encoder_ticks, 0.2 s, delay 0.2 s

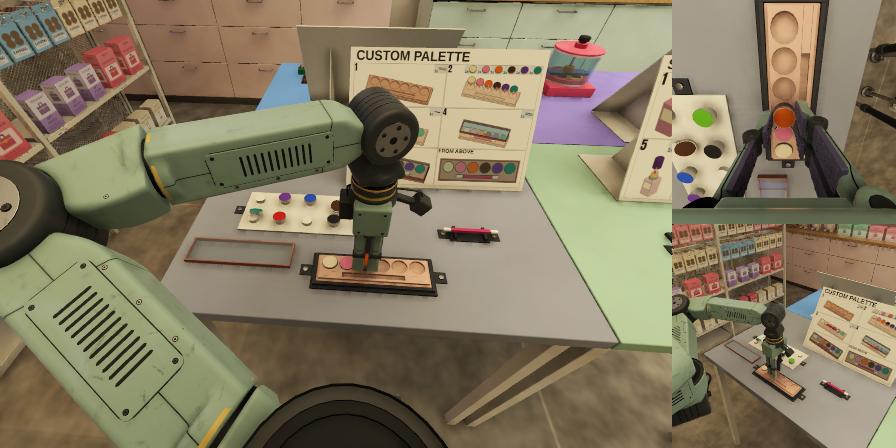R joints -66 107 73 131 66 91 22, 563 -23 50, 0 0 -100, -100 0 0, 26. Torso joints 563. Camera 236 6 472, 68 5 -73, 7 -100 0
1299,3260,2880,3536,2804,3087,2302,26,563

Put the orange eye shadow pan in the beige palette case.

1302,3252,2900,3545,2823,3075,2297,24,563
